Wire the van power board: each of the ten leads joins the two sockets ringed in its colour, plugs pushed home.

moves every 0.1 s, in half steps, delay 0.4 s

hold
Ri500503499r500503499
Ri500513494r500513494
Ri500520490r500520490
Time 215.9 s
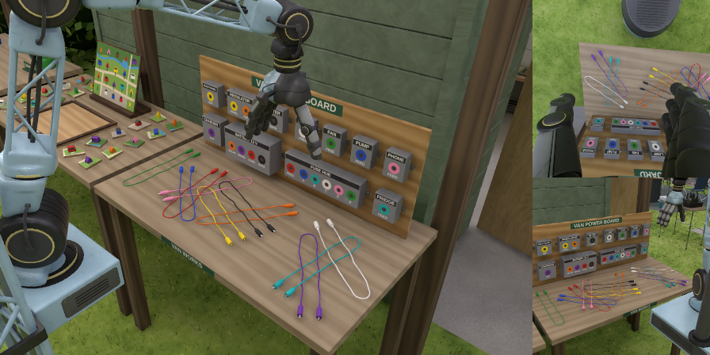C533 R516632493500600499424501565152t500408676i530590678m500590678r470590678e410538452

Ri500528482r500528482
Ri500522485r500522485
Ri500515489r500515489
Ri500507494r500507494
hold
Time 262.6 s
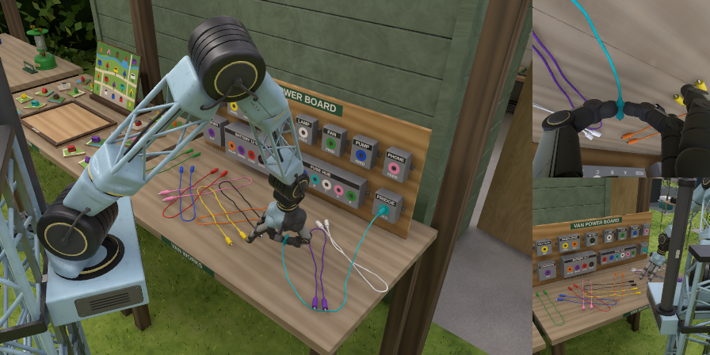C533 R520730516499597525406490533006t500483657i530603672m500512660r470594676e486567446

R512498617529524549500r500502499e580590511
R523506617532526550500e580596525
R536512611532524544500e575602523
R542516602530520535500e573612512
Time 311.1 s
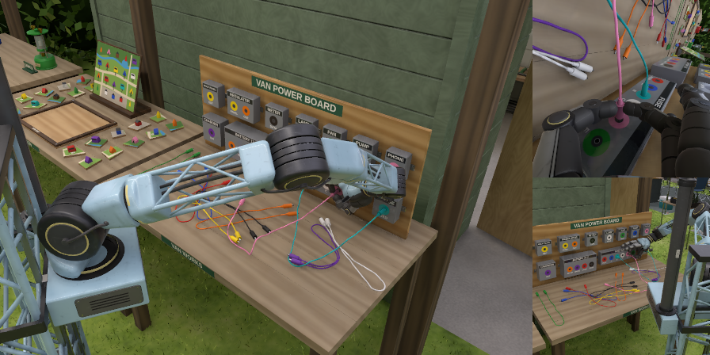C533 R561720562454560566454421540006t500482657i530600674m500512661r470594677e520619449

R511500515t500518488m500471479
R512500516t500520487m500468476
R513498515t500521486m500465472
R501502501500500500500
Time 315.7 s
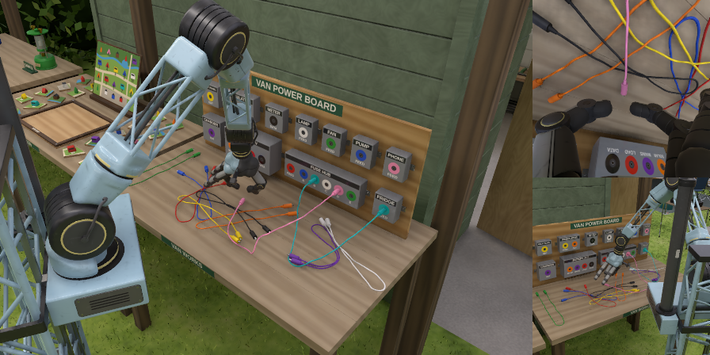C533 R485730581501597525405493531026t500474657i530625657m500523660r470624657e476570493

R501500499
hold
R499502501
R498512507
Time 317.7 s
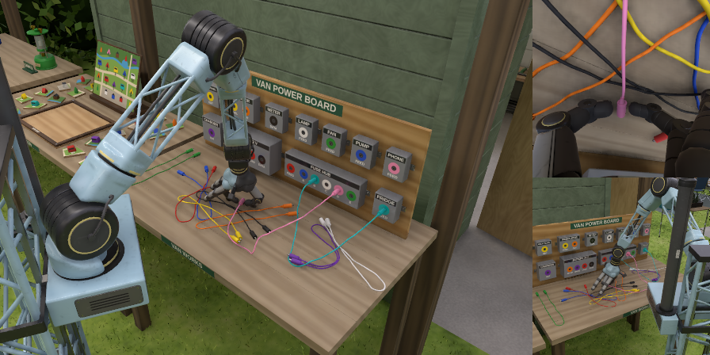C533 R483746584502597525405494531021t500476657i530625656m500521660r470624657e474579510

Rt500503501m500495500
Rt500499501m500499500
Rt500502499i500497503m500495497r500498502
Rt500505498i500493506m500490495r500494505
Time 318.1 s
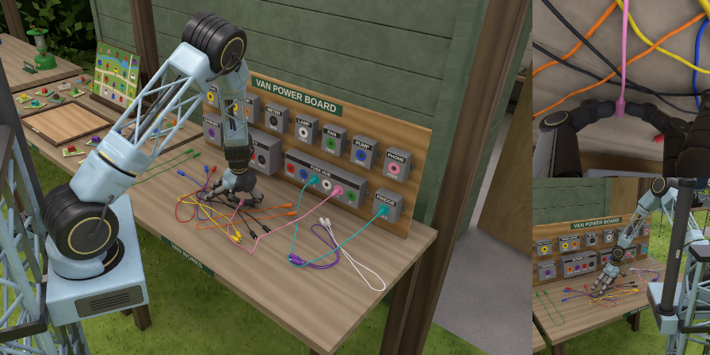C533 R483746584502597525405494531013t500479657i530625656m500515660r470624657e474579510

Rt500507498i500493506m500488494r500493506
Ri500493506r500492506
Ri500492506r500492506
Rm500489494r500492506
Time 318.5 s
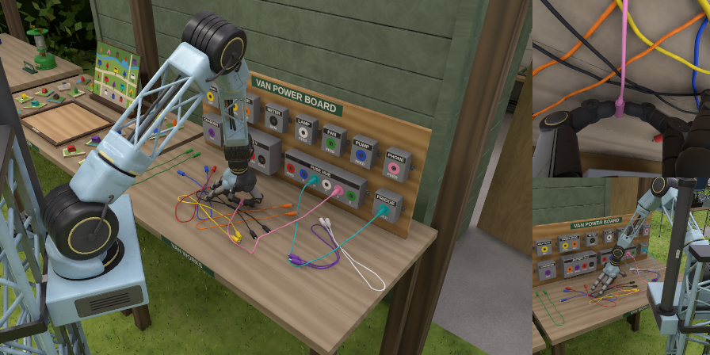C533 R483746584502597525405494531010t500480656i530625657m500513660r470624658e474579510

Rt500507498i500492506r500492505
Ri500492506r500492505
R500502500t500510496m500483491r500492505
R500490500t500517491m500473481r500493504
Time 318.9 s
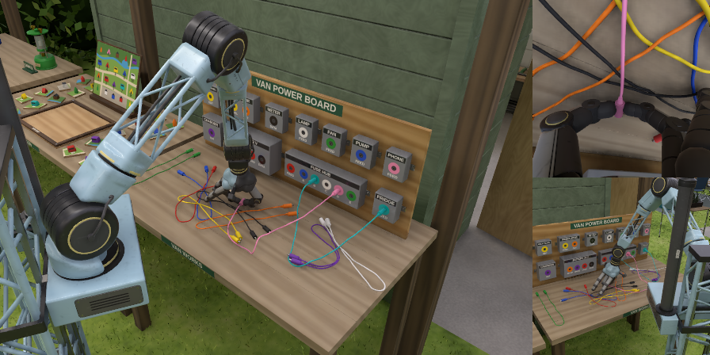C533 R483746584502597525405494531008t500481656i530622659m500512660r470614665e475579509

R501470499t500522487i500492506m500466474r500492504
R501446499i500492506r500493504
R501424499500500500500t500519489i500492505m500470479r500492504
R503404497500500503500t500515491i500492505m500475483r500491504
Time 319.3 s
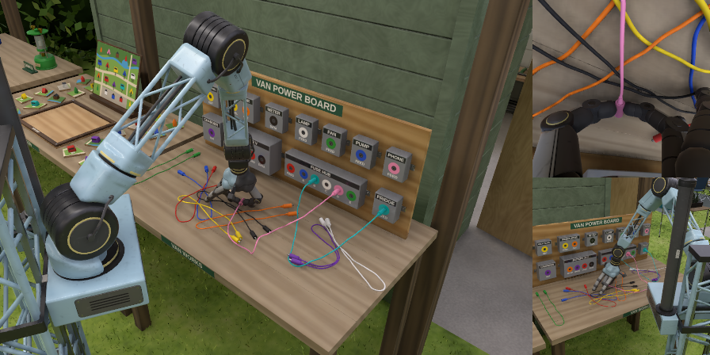C533 R482746585501597525405493531007t500481657i530620661m500512660r470605671e475579509

R512394489501502504500t500512493i500492505m500479487r500492503
R537400469502504509500t500514492i500492505m500476485r500496502e509458403
R560418450505508514500t500516491i500492504m500473482r500501500e512466403
R578438437506510519500t500519489i500491504m500470478e520480406
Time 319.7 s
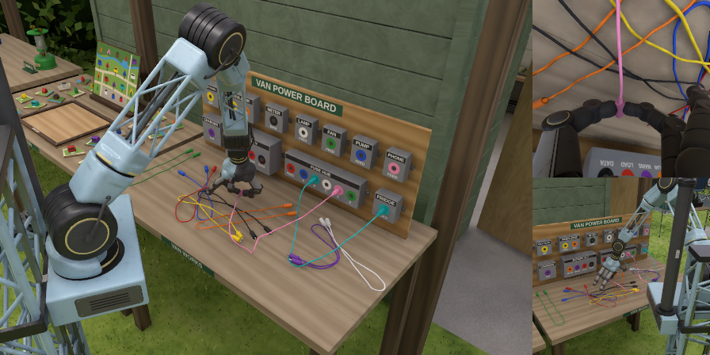C533 R483734584502597525405493531006t500482657i530609668m500512660r470596676e474573502

R585454430506510522500t500521486i500492504m500467474r500503499e524492413
R590462429507512523500t500522486i500495502m500466473e522498423
R593468426509512524500i500498501e517500436
R591468428510512523500r500501499e523506436
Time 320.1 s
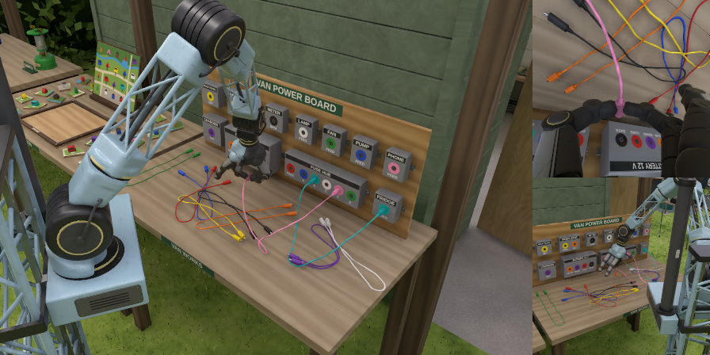C533 R492714577496596527407486535006t500482657i530600674m500512660r470592678e475564483

R590470429509512522500e534516428
R590470426509512522500e541524420
R593468424510512520500e541530420
R591468425512512522500e539534424
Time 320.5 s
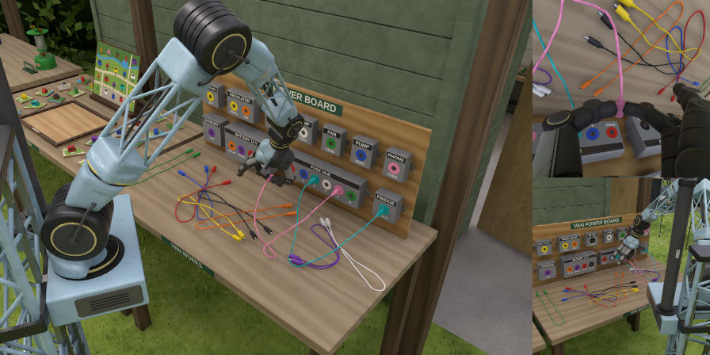C533 R510706562483593534414470541006t500482657i530594676m500512660r470594677e478563466

R593468426512512522500
R594470425513512520500
R593468424512512519500
R591468425512512519500
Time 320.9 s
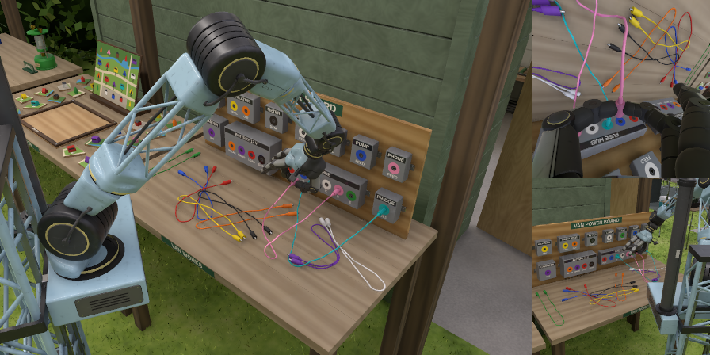C533 R529699546473587542423454545006t500482657i530594676m500512660r470594676e486567450

R592468429513512520500
R598472432513510518500
R602472442511510515500
R600476476508508512500
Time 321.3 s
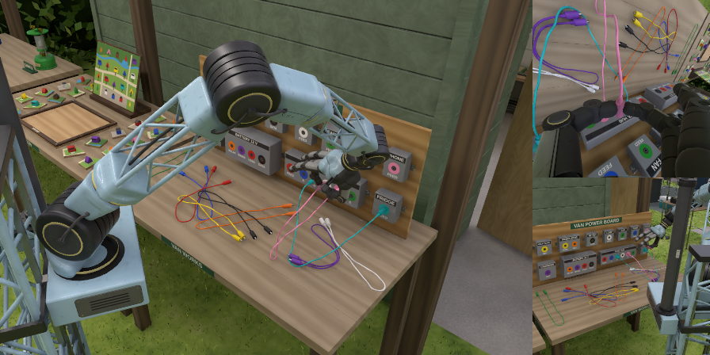C533 R548691530465578552435440547006t500482657i530594676m500512660r470594676e493575436

R597482509505504509500
R585492536
R567498550
R550500552
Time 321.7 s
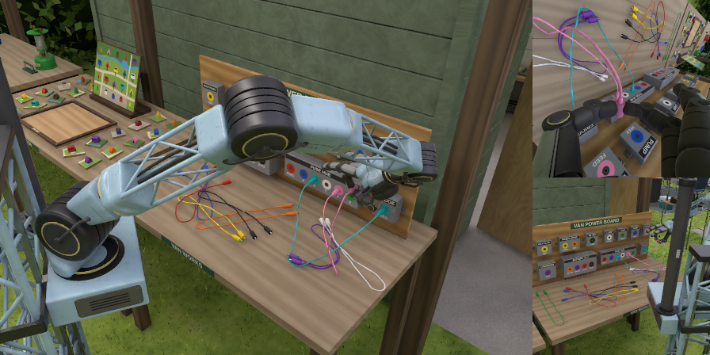C533 R569684517461568562447429545006t500482657i530594676m500512660r470594676e501587426

R537502547
R528502537
R519502526t500520487m500467475r500499500
R511500515t500517489i500496502m500471479r500496502
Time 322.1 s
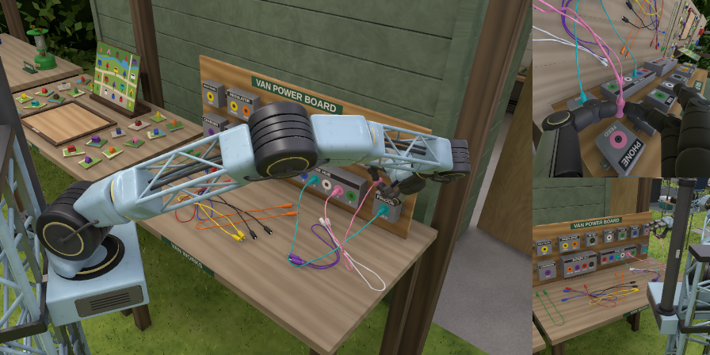C533 R586682523459566563449426544006t500482657i530594676m500512660r470594676e511601434

Rt500514492i500492503m500476484r500492503
R500500500501502499500t500511494i500493503m500480488
Rt500510495i500499501m500482490r500499501
Ri500503499m500482489r500504499
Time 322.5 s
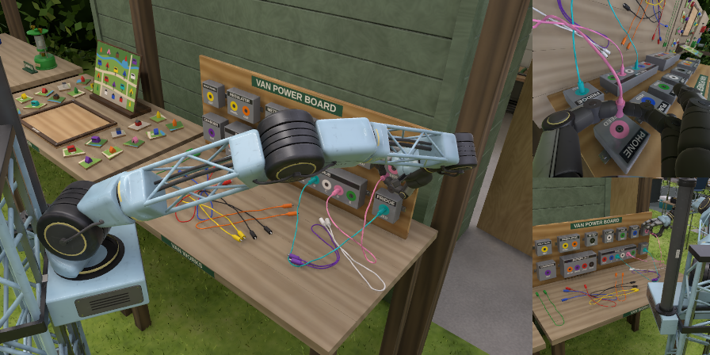C533 R591683530459566563449426545006t500482657i530594676m500512660r470594676e516609442

Ri500505498r500505498
R499500501
hold
Ri500502499r500502499
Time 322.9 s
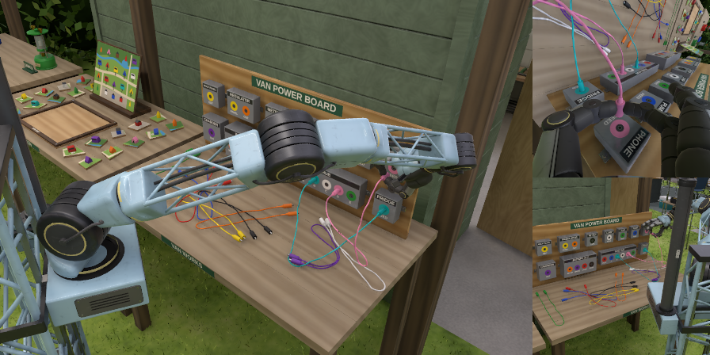C533 R591683530460566564449426545007t500482658i530589679m500512661r470589679e516609442

hold
hold
hold
hold
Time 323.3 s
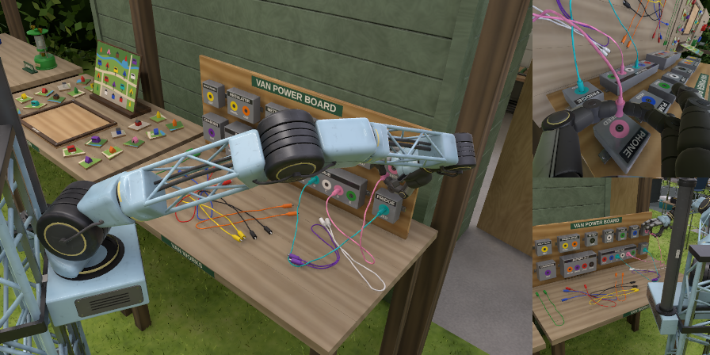C533 R591683530460566564449426545007t500482658i530592677m500512661r470592677e516609441

hold
R500498500
R504498502
R507496505501500499500
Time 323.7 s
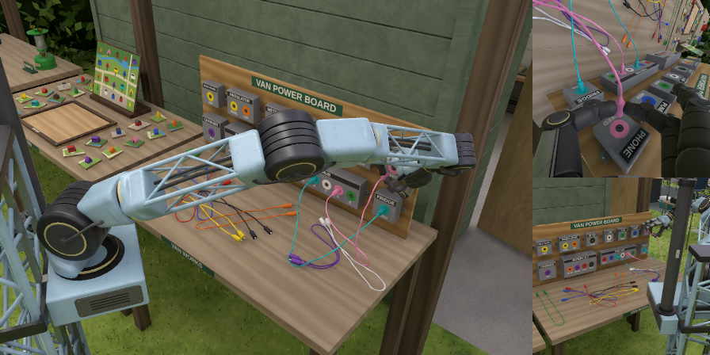C533 R591683530460566564449426545007t500482658i530594677m500512661r470593677e516609441

R510496508
R510494508501498499500
R508494506503498497500
R508496506
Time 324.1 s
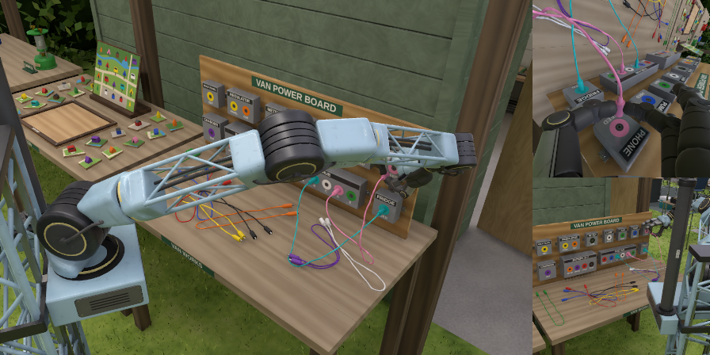C533 R592682531460566564449426545007t500482658i530594677m500512661r470593677e516609442

R510496505501500499500
R507498507501500499500
R505500509
R505500509
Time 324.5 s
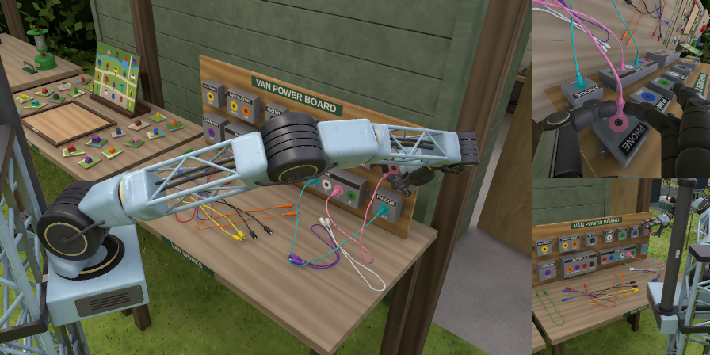C533 R594681532461565565448426543007t500482658i530594677m500512661r470593677e517611443

R505502509
R504504510
R504500510
R507500510
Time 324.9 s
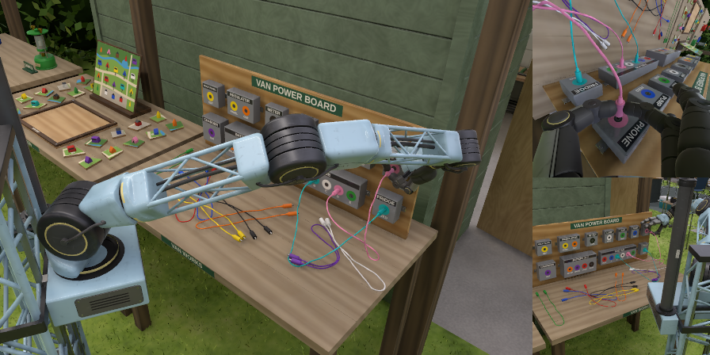C533 R595681533461565565447426542007t500482658i530594677m500512661r470593677e517612445

R508500509
R508500509t500513493i500501500m500478486r500501500
R509500513t500515491m500475483
R511500515t500517490m500472480
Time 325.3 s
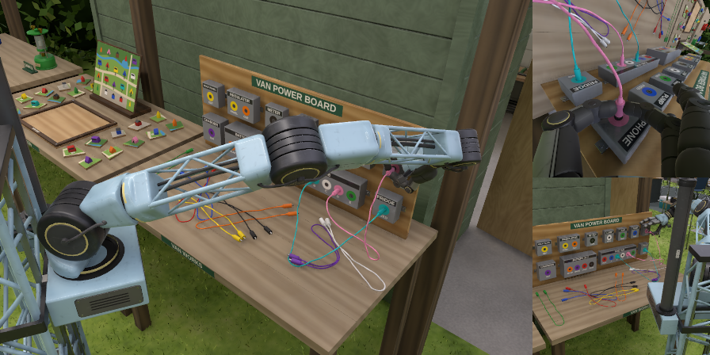C533 R596681536461565565447426542007t500482658i530594677m500512661r470593677e518614447

R511502517t500519488m500469477
R512502519t500521486m500467474
R499502501t500522485m500465472
hold
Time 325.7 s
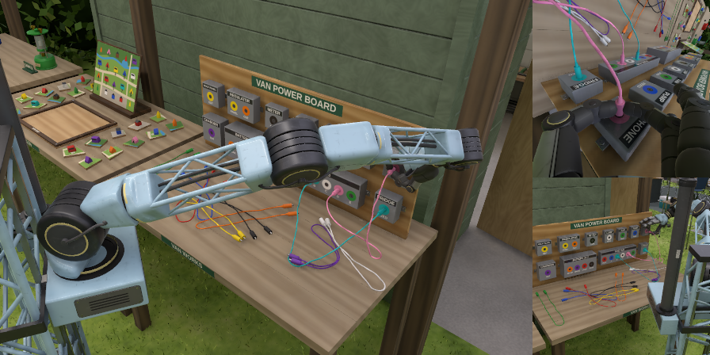C533 R598681536461565565447426543006t500482658i530595676m500512660r470595676e519616448

hold
hold
R499498496
hold
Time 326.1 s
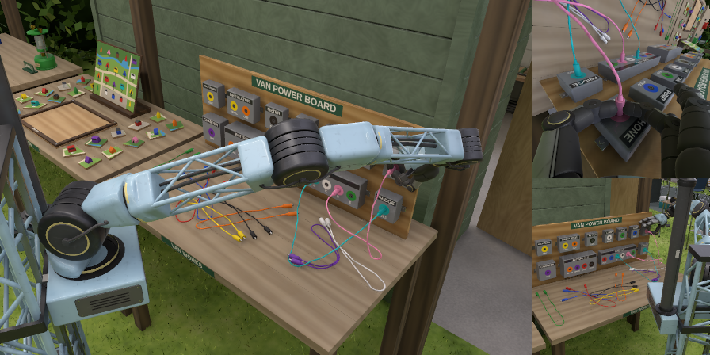C533 R598682537462565565447426543006t500482658i530595676m500511661r470595676e519617449

R496500496
hold
hold
hold
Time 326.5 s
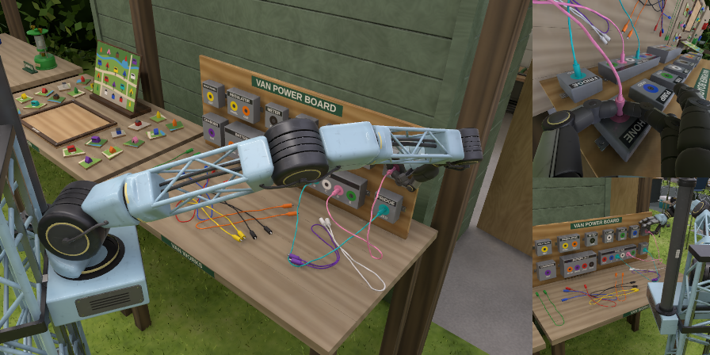C533 R598682537461565565447426542006t500482658i530595676m500511661r470595676e519617449

hold
hold
R495498494
Rt500513492m500479486
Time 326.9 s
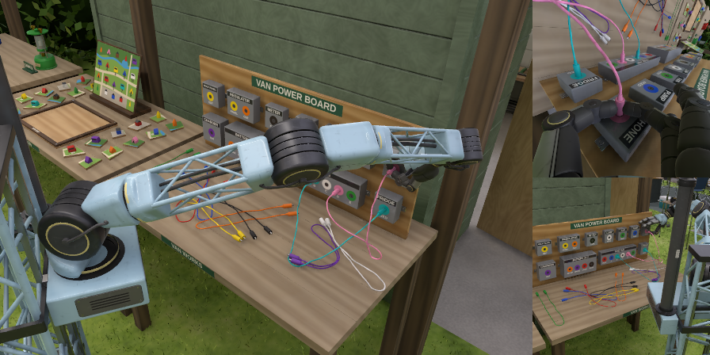C533 R598682537461565565447426542006t500482658i530595676m500511661r470595676e519617449

R494500497t500501499m500497499
R496500498t500499500m500500501
Rm500501500
R499500499t500499500
Rm500501499
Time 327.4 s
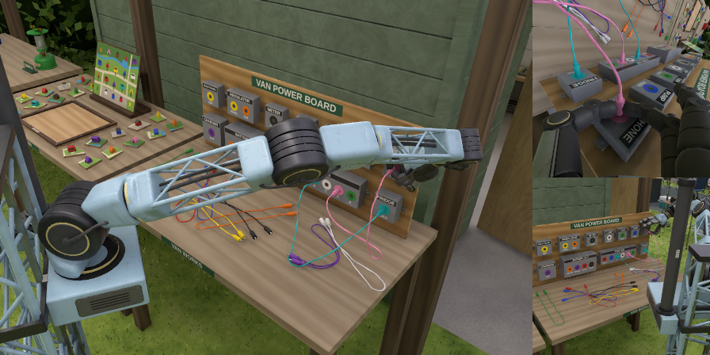C533 R598682537461565565447426542006t500482658i530595676m500511661r470595676e519616449

R490500492t500495499m500504499
R476500473i500515492m500507499r500515492
R461492449t500495500i500519489m500507499r500517491
R453478424t500499500i500519489m500503499r500517490
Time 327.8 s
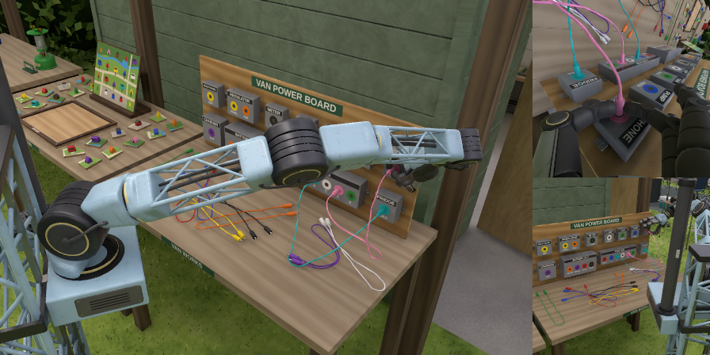C533 R598682537461565565447426542010t500480658i530595676m500513661r470595676e519616449

R448464410t500499501i500516489m500502500r500516489
R446450405500498500500t500497500i500512491m500504500r500513490
R434454428499496499500t500498500r500510492
R408482470494492497500t500499500i500504496r500505496
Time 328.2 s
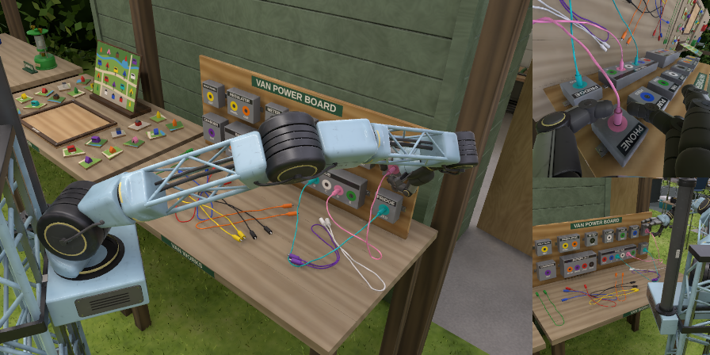C533 R592681530461565565447426542020t500476657i530609669m500519660r470608670e516610442

R386512509493488495500i500503497r500505496
R382528531490482492500i500503497r500503497
R384532536489480488500t500505500m500497500
R385534540488478487500t500506500m500495500
